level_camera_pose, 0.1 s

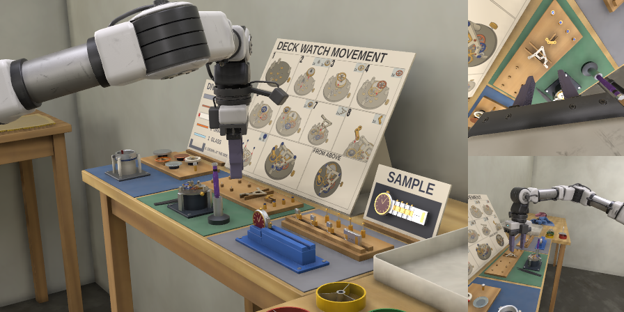R -14 373 1375, 0 100 0, -5 0 -100, 47. Base. Camera 1281, -1 25 97, 100 5 0
R497593594500600500495500400047 B500500500

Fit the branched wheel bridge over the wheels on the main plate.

R505597595500600500495500400047
